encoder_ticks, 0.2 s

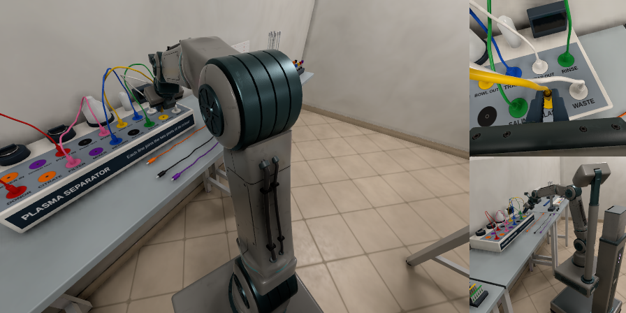R joints 1 10 4 96 13 34 -18, 654 51 131, 65 16 -74, 22 -97 -1, 12. Torso joints 286. Base. Camera -4 110 452, 64 -35 -69, -49 -87 0
2062,2160,2091,3135,2192,2435,1840,12,286,0,0,2048

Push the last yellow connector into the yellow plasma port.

2062,2160,2091,3135,2193,2436,1840,0,286,0,0,2048
